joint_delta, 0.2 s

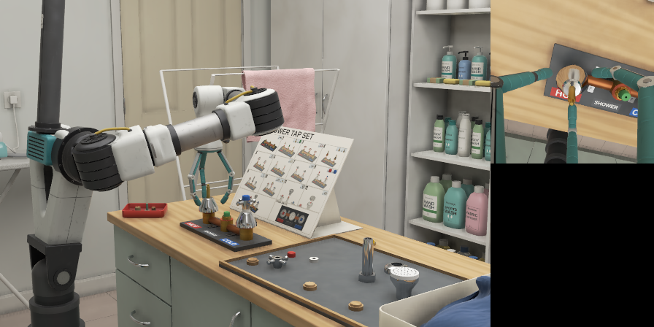R joints 112 21 -96 94 -76 89 -1, 492 34 963, 0 0 -100, -30 -96 0, 69, tips 0 -41 200, 35 20 199, -35 21 199. Torso joints 271. Base. Camera -575 -1607 1430, 58 79 -18, 81 -59 -1

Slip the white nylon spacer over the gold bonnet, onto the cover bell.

R544494533468544554484501t500500500i500500500m500500500 B500500500
